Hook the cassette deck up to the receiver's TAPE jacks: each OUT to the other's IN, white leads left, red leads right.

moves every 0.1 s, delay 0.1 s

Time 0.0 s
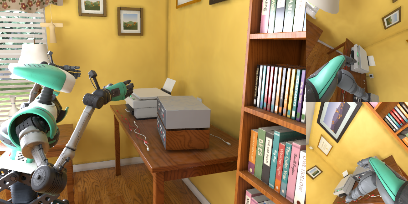C513 R463548552483502599597481517096t515488623i521606624m504606625r487607622l472604602e411622466 L380545697597503524523464410096t515512623i521394624m504394625r487393622l472396602e299609676

hold
R499497500 L499497500e496498497
R498491500e497491499 L498492500e491490492
R497483499500500499500e494482499 L497485499500500499500e485481489
R496476499e492475500 L496478499e482473488
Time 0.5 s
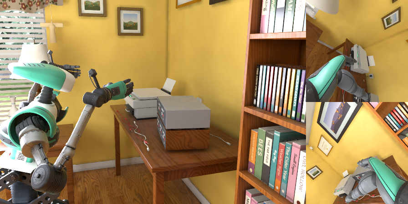C513 R462543552483502599597480517096t515488623i521606624m504606625r487607622l472604602e411618466 L379541697597502524523463410096t515512623i521394624m504394625r487393622l472396602e296605674

R497473499e493472500 L497474499e482467489
R499471500e495470500 L497470500e477459483
R501475500500500500500e495472500 L495470500500500499500e479464483
R500478500e494475501 L490471498500500497500e485474488
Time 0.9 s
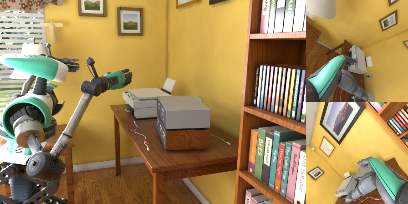C513 R461531552483502599596480517096t515488623i521606624m504606625r487607622l472604602e408606466 L377529697597501524522463410096t515512623i521394624m504394625r487393622l472396602e287590668

R500480500e494477501 L487471497501500496500e490481495
R500480500e494477501 L487473498501500497500e492483497
R501480500e495477501 L487474498501500497500e493483499
R501479500e495477501 L487473498500500497500e494483499
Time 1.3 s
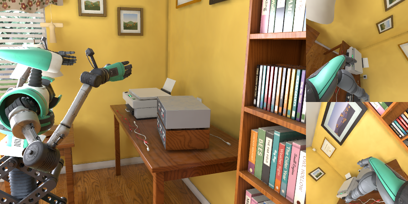C513 R461523552483502599596480517096t515488623i521606624m504606625r487607622l472604602e406597466 L372517696597496524520463409096t515512623i521394624m504394625r487393622l472396602e284582666

R501479500e495477501 L487472498500500497500e494482500
R501481501e495477501 L488474498501500497500e494483499
R501481501e495477501 L488474498501500497500e494484499
R501481500e495477501 L488474498501500497500e494483499
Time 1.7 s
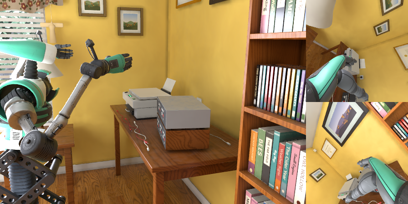C513 R462515552483502599596480517096t515488623i521606624m504606625r487607622l472604602e404587467 L366506695597491524519463409096t515512623i521394624m504394625r487393622l472396602e282575666

R501481500500500501500e495477501 L489474498500500498500e495482499
R502483500e495478501 L490477498500500498500e495483498
R502487500e493481501 L493483498500500498500e495487496
R502494500 L496491499
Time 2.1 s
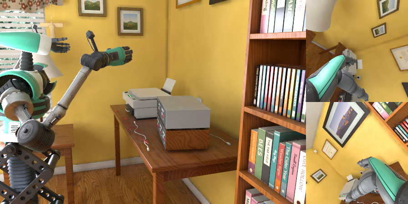C513 R462509552483502598597480517096t515488623i521606624m504606625r487607622l472604602e402578467 L363498694597489524518463409096t515512623i521394624m504394625r487393622l472396602e279568665

R501499500
hold
hold
R500498500
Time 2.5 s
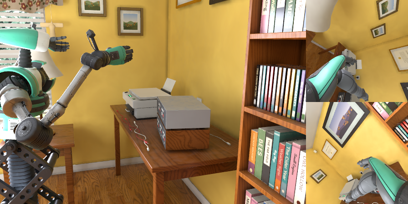C513 R463509552483502599597481517096t515488623i521606624m504606625r487607622l472604602e402578467 L363497694597489524518463409096t515512623i521394624m504394625r487393622l472396602e279568665

hold
Lm500502500
Li498500500m500519499r500511501l500502501
Li496500500m500544485r500542494l502524507
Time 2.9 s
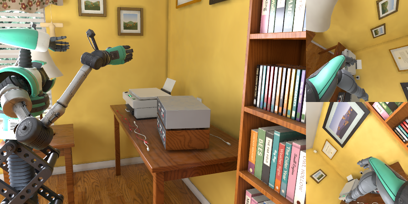C513 R463509552483502599597481517096t515488623i521606624m504606625r487607622l472604602e402578467 L363497694596488524518463409096t515512623i520394624m504407625r487401622l472398603e279568665

Li495500500m502554462r502563467l506554496
L500499500m502540457r503550448l507560468
Li498500500m502517470l505537455
Ll501510466
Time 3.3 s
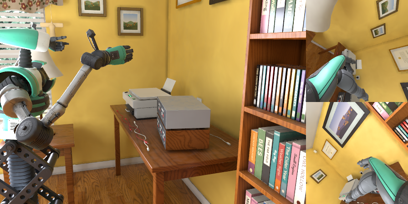C513 R463509552483502599597481517096t515488623i521606624m504606625r487607622l472604602e402578467 L363497694596488524518463409071t515512623i516396624m506456581r490461574l479462576e279567665

Lm500501494l500500486
Lm500500495r500499495l500499494
Rm500498500
Ri498500500m500481499r500489501l500498501 Lr500500498
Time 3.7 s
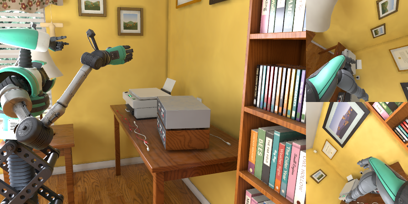C513 R463509552483502599597481517096t515488623i521606624m504604625r487606622l472604602e402578467 L363497694596488524518463409072t515512623i515394624m506457574r490460567l479461560e279567665

Ri496500500m500456485r500458494l502476507 Lr500500499
Ri495500500m502445462r502437467l506446496
Rm502460457r503451448l507440468
Ri498500500m502484470l505463455
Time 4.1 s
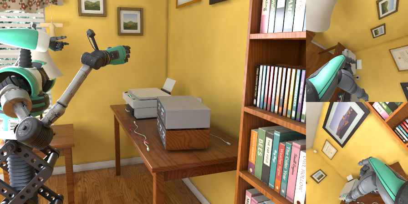C513 R463509552483502599597481517073t515488623i516604624m505547590r489542590l477549597e402578467 L363497694596488524518463409072t515512623i515394624m506457574r490460566l479461560e279567665

Rm501496488l501490466
Rm500499494l500500486
Rm500500495r500500495l500501494
hold
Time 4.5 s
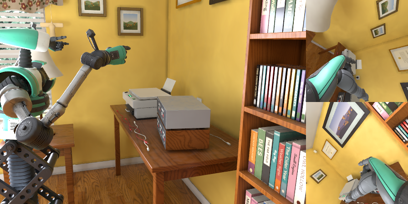C513 R463509552483502599597481517072t515488623i515606624m506544575r490540568l479539561e402578467 L363497694596488524518463409072t515512623i515394624m506457574r490460566l479461560e279567665

L502499500499501500500
L505498501497503499500
L509498501495504499500e498490501
L513497502492505498500e497485502
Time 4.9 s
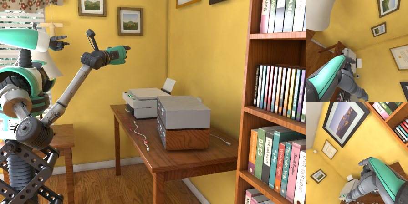C513 R463508552483502599597481517072t515488623i515606624m506544574r490540566l479539560e402578467 L366497695597489520514458410072t515512623i515394624m506457574r490460566l479461560e279565666

L517496502490506498500e499480505
L521496502487508498500e499479507
L525497503484509497500e501474507
L529498504481509497500e503472509
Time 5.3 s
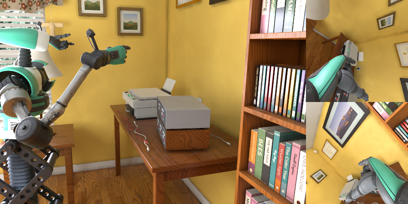C513 R463509552483502599597481517072t515488623i515606624m506544574r490540566l479539560e402578467 L375496695599488512503440420072t515512623i515394624m506457574r490460566l479461560e279557668

L532498505478509497500e505470511
L535500506475508497500e508468512
L538502507472507497500e510467512
L541505509468506497500e514466513
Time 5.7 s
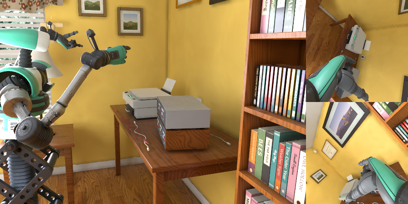C513 R463509552483502599597480517072t515488623i515606624m506544574r490540566l479539560e402578467 L388496697599488506494418443072t515512623i515394624m506457574r490460566l479461560e282543673

L544508511465505497500e517467514
L546511514463503498500e521468515
L547516516461500499500e525470516
L548522519459497500500e528474517
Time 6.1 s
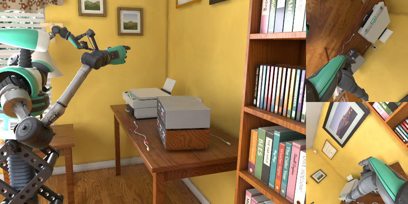C513 R463509552483502599597481517072t515488623i515606624m506544574r490540566l479539560e402578467 L406501703599489509490401491072t515512623i515394624m506457574r490460566l479461560e291530679

L547527522458494501500e530477517
L546533526457491501500e532481517
L544538529456488502500e533485516
L541544531456486503500e534490516
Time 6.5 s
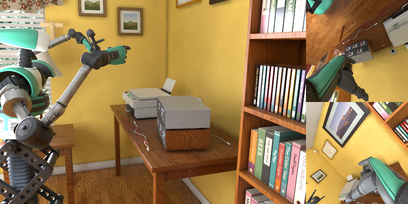C513 R463509552483502599597480517072t515488623i515606624m506544574r490540566l479539560e402578467 L427518715596505527488417555072t515512623i515394624m506457574r490460566l479461560e304521686

L538550533457483503500e534495515
L536556534457480502500e532499514
L535562533457477499500e530502513
L531566533460473496500e526504511
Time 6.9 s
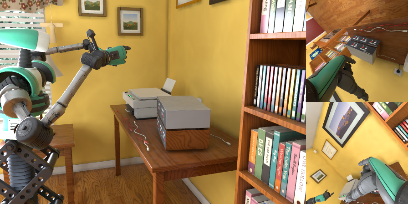C513 R463508552483502599597481517072t515488623i515606624m506544574r490540566l479539560e402578467 L440539728587526543472456585072t515512623i515394624m506457574r490460566l479461560e318520692

L523567532465469495500e521506509
L513566532470468496500e516507507
L502565531475468498500e513506506
L492566531479468500500e511506505
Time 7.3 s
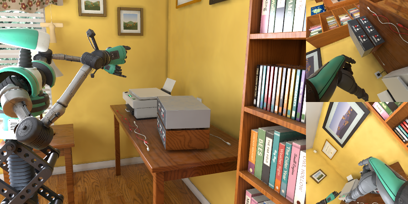C513 R463509552483502599597481517072t515488623i515606624m506544574r490540566l479539560e402578467 L445568742565546561433495574072t515512623i515394624m506457574r490460566l479461560e326523695

L483565529482469502500e510506504
L477562527485471503500
L473557523488473504500
L472550518490476505500
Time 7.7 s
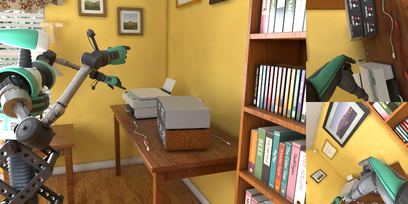C513 R463509552483502599597481517072t515488623i515606624m506544574r490540566l479539560e402578467 L433596754531564570407505537072t515512623i515394624m506457574r490460566l479461560e329526697

L472541514493479505500
L475533510495483505500
L480525507496488504500
L486516504497492503500e501502501
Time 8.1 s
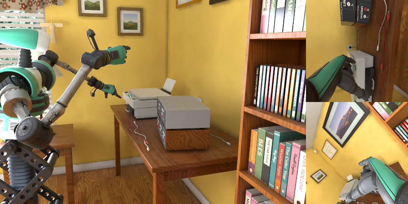C513 R463509552483502599597481517072t515488623i515606624m506544574r490540566l479539560e402578467 L423610758512570570401501515072t515512623i515394624m506457574r490460566l479461560e331527697

L493507502
L498502500
hold
hold
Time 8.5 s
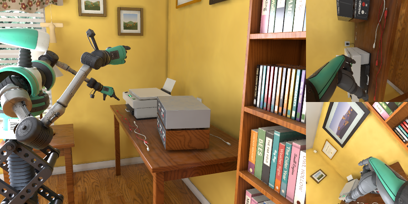C513 R463509552483502599597481517072t515488623i515606624m506544574r490540566l479539560e402578467 L422611758510571570401500514072t515512623i515394624m506457574r490460566l479461560e331528698

L500499500
R500500501500500501500
R499500502502499503500
R498500504506497508500e498500497 L500499500500499500500
R497501506510495514500e495500495
R497503508515493521500e493501494
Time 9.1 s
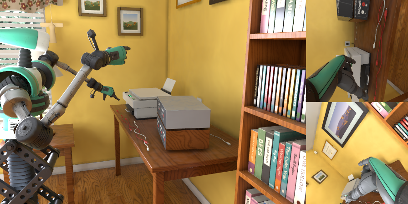C513 R462508553480495598597487519072t515488623i515606624m506544574r490540566l479539560e401578466 L422611759509571570401500513072t515512623i515394624m506457574r490460566l479461560e331528698

R497504509520490527500e491502495
R500507509524489535500e490502494
R504509507528488542500e488501492
R510517504531487549500e487501491
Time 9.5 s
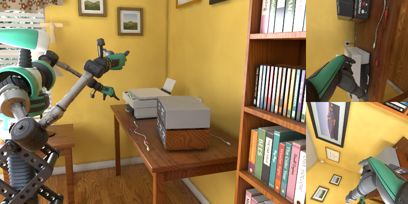C513 R462509557479452585589526537072t515488623i515606624m506544574r490540566l479539560e397578464 L422611759509571570401500513072t515512623i515394624m506457574r490460566l479461560e331528698

R518525500533488555500e486501491
R524537497535489561500e485500491
R528551494538491566500
R530567492539495569500
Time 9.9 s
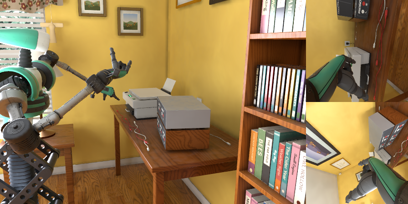C513 R473522555528417549542556571072t515488623i515606624m506544574r490540566l479539560e391578460 L422611759509571570401500513072t515512623i515394624m506457574r490460566l479461560e331527698

R527583490539499571500
R521596486539504572500
R514605481539511570500e487496492
R506603475537519564500e491497495
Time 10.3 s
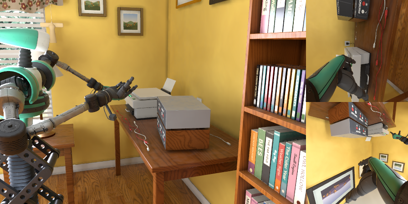C513 R485562548594467509500526597072t515488623i515606624m506544574r490540566l479539560e385577457 L422611759509571570401500513072t515512623i515394624m506457574r490460566l479461560e331528698

R498594471532524556500e494498497
R489585471526527549500e496499498
R481577473521527543500e498500499
R475567476516526537500e498501499
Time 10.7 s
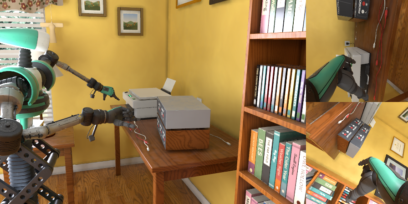C513 R483597536592533479524496597072t515488623i515606624m506544574r490540566l479539560e382577456 L422611759509571570401500513072t515512623i515394624m506457574r490460566l479461560e331527698

R472557480512523531500e499501500
R473545484509520525500e499501500
R476533487506516519500e499501500
R482522491503511514500e500501501
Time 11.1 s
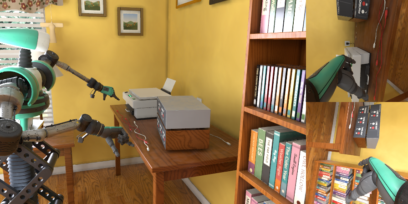C513 R471621528561570464554496584072t515488623i515606624m506544574r490540566l479539560e381577455 L422611759509571570401500513072t515512623i515394624m506457574r490460566l479461560e331528698

R490511496502506508500
R497504499501503503500
hold
hold
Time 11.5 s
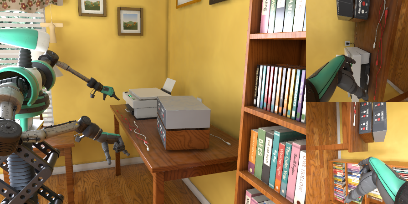C513 R467626526551577461561500579072t515488623i515606624m506544574r490540566l479539560e381578456 L422611759509571570401500513072t515512623i515394624m506457574r490460566l479461560e331528698

hold
hold
B501501500
B504507502
B510516506
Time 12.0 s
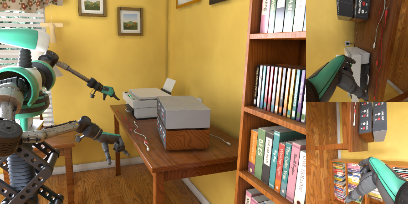C513 R468626528551577462561499579072t515488623i515606624m506544574r490540566l479539560e382578457 L421610760509570571401500512072t515512623i515394624m506457574r490460566l479461560e331528699

B517527509
B524536512
B529545515
B533551518
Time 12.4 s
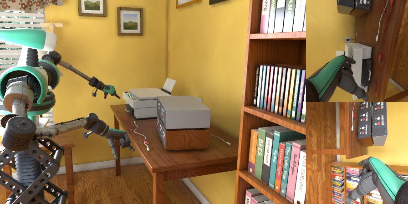C513 R477626550552577463558500582072t515488623i515606624m506544574r490540566l479539560e392578473 L422610781506571571400500509072t515512623i515394624m506457574r490460566l479461560e334528713

L500501501 B535555519
B536557520
B536558520
B535557519
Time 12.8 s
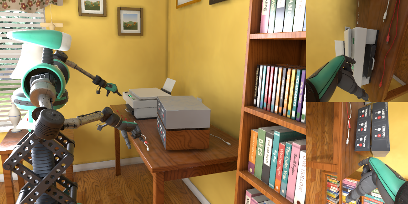C513 R487626580554577466554500584072t515488623i515606624m506544574r490540566l479539560e408578502 L420611807503571571400500504072t515512623i515394624m506457574r490460566l479461560e336528738

B533552517
B529546515
B524537513
B518528510
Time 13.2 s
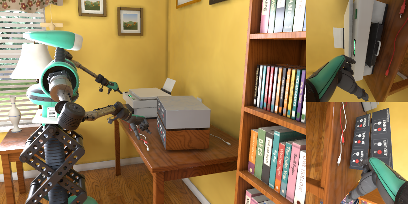C513 R495626608555577468550500587072t515488623i515606624m506544574r490540566l479539560e419578526 L419611832500571570400500499072t515512623i515394624m506457574r490460566l479461560e337528759

B512518506
hold
hold
hold
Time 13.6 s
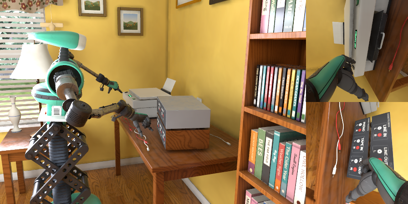C513 R496626614556577469549500587072t515488623i515606624m506544574r490540566l479539560e422578532 L418611837499571571400500498072t515512623i515394624m506457574r490460566l479461560e337528764

hold
hold
hold
hold
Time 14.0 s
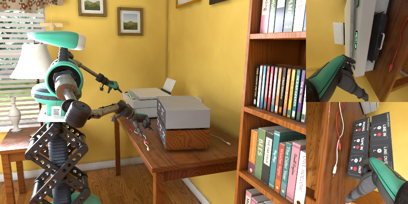C513 R496626614556577469549500587072t515488623i515606624m506544574r490540566l479539560e422578532 L418611837499571571400500498072t515512623i515394624m506457574r490460566l479461560e337528764

hold
hold
R500500500500501500500t500506502i500495502 L499501500t500494502i500505502
R500501501500502500500t500511502i500489502 L499503501500499500500t500489502i500511502
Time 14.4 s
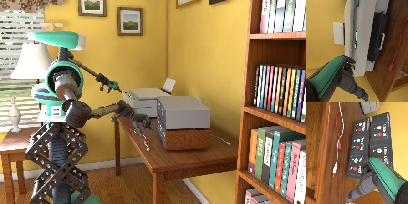C513 R496626614556577468549500587070t515489623i515604624m506544574r490540566l479539560e422578532 L418611837499571571400500498070t515511623i515396624m506457574r490460566l479461560e337528764

R500502501499504499500t500511501i500489501 L498505501500498500500t500489501i500511501
R500503501499507499500t500510499i500488496 L498507500501498500500t500490499i500512496
R501504501498509499500t500508496i500490491 L497509500501497500500t500492495i500510491
R501505501498511499500t500509490i500488484 L496511501501496500500t500490490i500512484
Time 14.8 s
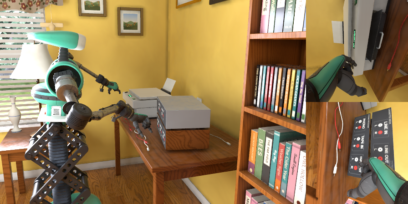C513 R496627614553576461558501581044t515505622i515585619m506544574r490540566l479539560e422583535 L416614837496570571400500494044t515495622i515415619m506457574r490460566l479461560e336530764

R502507502498513498500t501512483i501489486 L494515502501495500500t501488483i501511486
R501508502497515498500t500510486i501490492 L494517502501495500500t500490487i501510492
R501508502497515498500t500511492i501490498 L493520501502494501500t500489492i501510498
R502507502497515498500t501511497i501489499 L493522502502493501500t501490498i501511500
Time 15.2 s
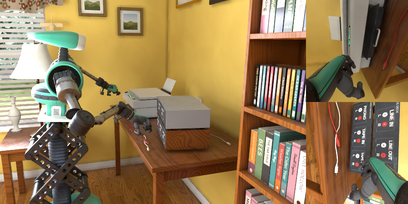C513 R497631614545573449574502568023t516519607i517571608m506544574r490540566l479539560e423593543 L414622838490568572401500487022t516480607i517429608m506457574r490460566l479461560e336536765

R502508502497516498500t502511499i501495500 L495525502502492501500t502489499i501505500
R502508503497516498500t500504499i500498499 L499527503502492500500t500496499i500502499
R502508503497515498500t500504498i501492497m500500498r500501498l500500498 L505526505503493500500t500495497i502508496m500500498r500499498l500500498
R502508502497515498500t499497500i500498500m500500501r500501500l501500500 L511524506503494500500t499503500i500502500m500500501r500499500l501500500
